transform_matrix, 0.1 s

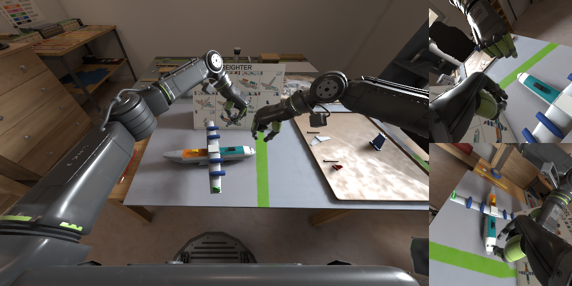R 436 -162 167, 0 0 -100, 33 94 0, 8, tips 15 30 124, 15 63 125, 6 44 74, -10 40 66, -21 39 60. L 552 -86 151, 0 0 -100, 24 97 0, 0, tips 15 -36 122, 24 -50 126, 5 -49 125, -10 -44 55, -22 -42 50. Base. Head 0 49. Camera 101 -1 530, 65 0 -76, 0 -100 0
right matrix: -0.944 0.329 -0.004 0.436 0.329 0.944 0.002 -0.162 0.005 0.000 -1.000 0.167; gripper: 0.008; thumb: 0.015 0.030 0.124; index: 0.015 0.063 0.125; middle: 0.006 0.044 0.074; ring: -0.010 0.040 0.066; little: -0.021 0.039 0.060
left matrix: -0.971 0.240 0.005 0.552 0.240 0.971 -0.003 -0.086 -0.005 -0.002 -1.000 0.151; gripper: 0.000; thumb: 0.015 -0.036 0.122; index: 0.024 -0.050 0.126; middle: 0.005 -0.049 0.125; ring: -0.010 -0.044 0.055; little: -0.022 -0.042 0.050
base: 0.000 0.000 0.000
head: -0.001 0.860

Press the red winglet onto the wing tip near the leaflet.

right matrix: -0.974 0.228 -0.006 0.431 0.228 0.974 0.002 -0.208 0.006 0.001 -1.000 0.164; ring: -0.010 0.040 0.065
left matrix: -0.971 0.240 0.006 0.552 0.240 0.971 -0.003 -0.086 -0.006 -0.002 -1.000 0.151; thumb: 0.016 -0.042 0.120; index: 0.023 -0.046 0.124; middle: 0.005 -0.046 0.123; ring: -0.010 -0.042 0.059; little: -0.021 -0.040 0.054
